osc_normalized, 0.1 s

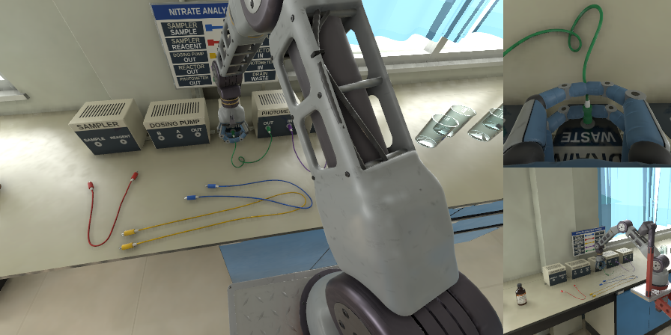R 889 159 43, -7 -1 -100, -1 100 -1, 0, tips 18 -5 129, 18 4 130, -18 11 128, -18 -11 127. Base. Head -9 49. Camera 303 178 539, 65 -10 -75, -15 -99 0

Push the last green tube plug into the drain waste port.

[0.015, -0.001, -0.002, 0.000, 0.000, 0.000, 1.00, 0.000, 0.000, 0.000, 0.000, 0.000, 0.000, 0.000, 0.000, 0.000, 0.000, 0.000, 0.000, 0.000, 0.000, 0.000, 0.000, 0.000]
